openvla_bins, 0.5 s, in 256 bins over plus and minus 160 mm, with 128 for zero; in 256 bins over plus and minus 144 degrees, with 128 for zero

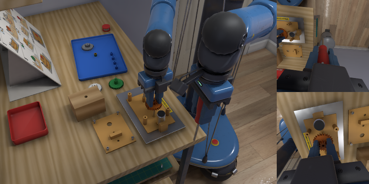R 50 27 859, 0 70 72, -89 32 -31, 21. L 151 51 632, -1 70 71, 34 67 -66, 27. Base. Camera 723, 0 -70 -72

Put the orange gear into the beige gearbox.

131 136 128 128 128 128 0 128 128 128 128 128 128 1 128 128 128
